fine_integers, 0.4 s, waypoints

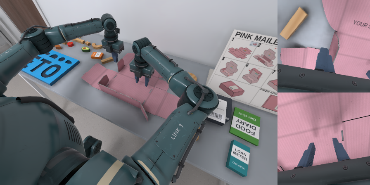R 516 -60 805, 0 -1 -100, -1 -100 1, 45. L 582 146 832, 0 0 -100, -1 -100 0, 0. Base. Camera 114 -257 1303, 53 29 -80, 46 -89 -1
51618,-5969,80483,31314,-155,-4,4538,58223,14638,83180,31387,-231,-68,0,0,0,0

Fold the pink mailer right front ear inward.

47637,-7262,87594,31307,-180,16,88,52857,10797,86079,31425,-279,-87,3915,-11,-1,0
